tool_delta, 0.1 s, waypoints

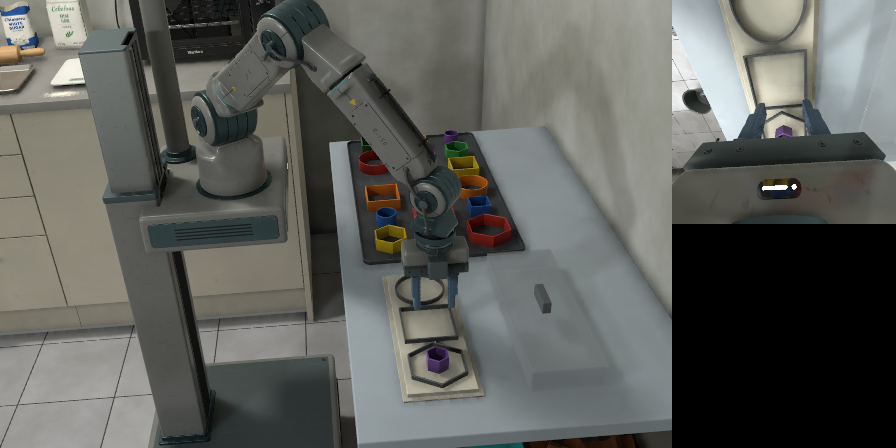R 124 867 1131, 0 100 -1, 100 0 4, 51. Base. Camera 949, -3 52 85, 100 6 0

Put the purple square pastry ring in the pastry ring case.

R557506499500500499500 B500500500
